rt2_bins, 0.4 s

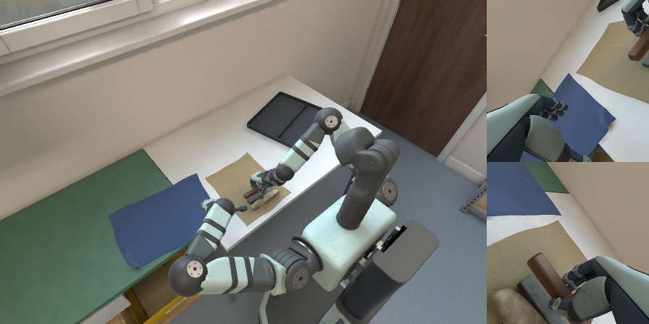R 448 2 843, 1 0 -100, 100 1 1, 15, tips 14 23 105, 19 52 106, 4 51 105, -11 50 102. L 429 231 898, 1 0 -100, -99 15 -1, 81, tips 13 11 103, 18 -89 104, 3 -90 106, -11 -90 102. Base. Camera -92 504 1875, 51 -41 -76, -63 -78 -1

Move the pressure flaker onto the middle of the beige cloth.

0 150 127 100 129 129 139 252 128 128 128 128 128 128 128 128 128 128 128 128 128 128 128 128 128 128 1 128 128 128 128 128 128 128 128 128 128 128 128 128 128 128
